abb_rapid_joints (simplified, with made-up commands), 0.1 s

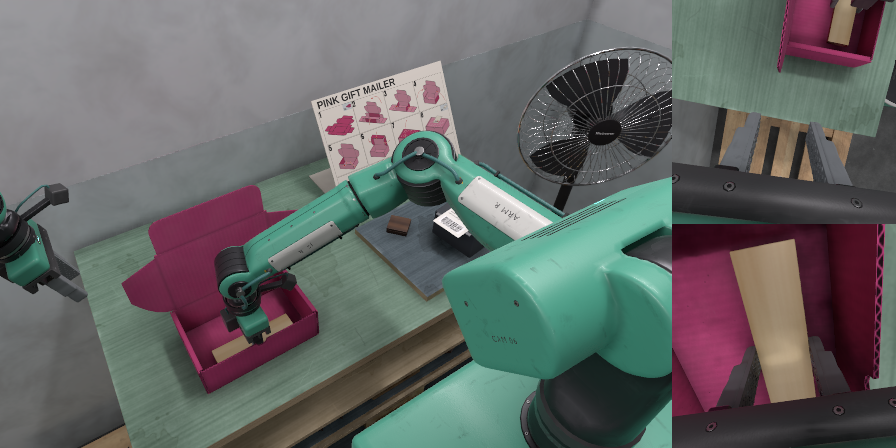R joints 96 -5 -119 75 -76 64 -16, 578 120 22, 0 -1 -100, -100 -1 0, 45. L joints 105 54 -98 79 113 -86 -64, 670 363 264, 4 -31 -95, -100 -3 -3, 44. Torso joints 620. Base. Camera 5 256 866, 63 -37 -68, -52 -85 -2
T_ROB_R: MoveAbsJ [96.2,-5.0,-119.0,74.8,-75.6,63.7,-15.7], v10, fine, tool0;
T_ROB_R: g_MoveTo 44.8;
T_ROB_L: MoveAbsJ [105.2,53.9,-97.8,79.0,113.0,-86.0,-63.6], v10, fine, tool0;
T_ROB_L: g_MoveTo 43.5;
Set_torso [620.2];
Set_base [0.0,0.0,0.0];

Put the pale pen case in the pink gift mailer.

T_ROB_R: MoveAbsJ [96.2,-5.1,-119.0,74.8,-75.6,63.7,-15.7], v10, fine, tool0;
T_ROB_R: g_MoveTo 56.8;
Set_base [0.0,-0.1,0.0];
